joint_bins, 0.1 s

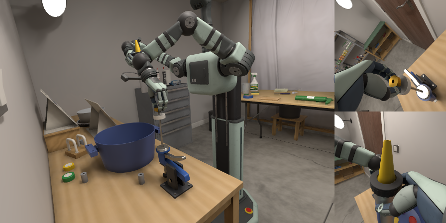R joints 165 62 34 114 17 -49 -13, 402 -152 482, -39 66 -64, 87 50 -1, 46, tips 13 9 104, 18 67 105, 3 68 106, -11 64 102. L joints 134 -17 26 81 75 -51 65, 501 161 300, 0 3 -100, 9 -100 -3, 18, tips 12 -24 104, 20 -55 105, 4 -53 105, -8 -36 47. Torso joints 761. Base. Camera 801 684 433, -53 -82 -24, -82 56 -10

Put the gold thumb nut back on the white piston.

128 128 128 128 128 128 128 99 128 128 128 128 128 128 128 128 128 128 128 128 127 128 128 128 128 129 129 10 128 128 128 128 128 128 128 128 128 128 128 128 128 128 128 128
